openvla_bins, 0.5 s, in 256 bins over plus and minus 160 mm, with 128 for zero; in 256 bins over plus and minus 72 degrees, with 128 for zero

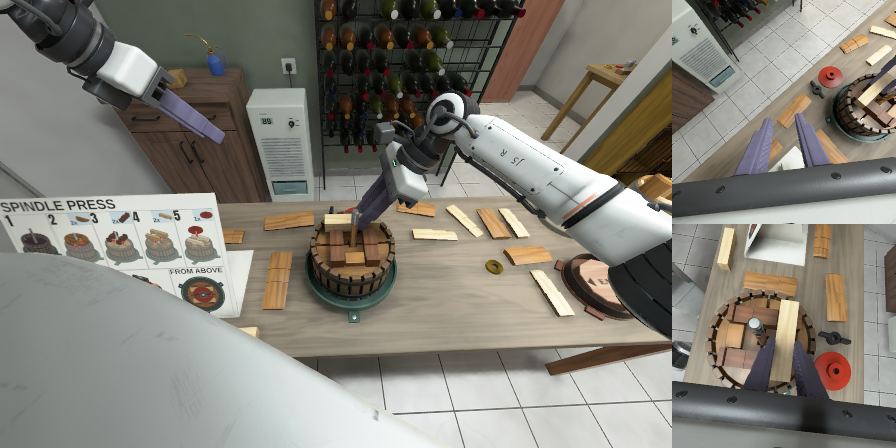R 53 -13 531, -48 58 66, -3 -77 64, 27. L -236 -169 438, 29 20 93, 84 42 -35, 35. Base. Camera 576, 0 -64 -76

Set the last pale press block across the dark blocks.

128 128 127 128 128 128 84 128 128 128 128 128 128 69 128 128 128
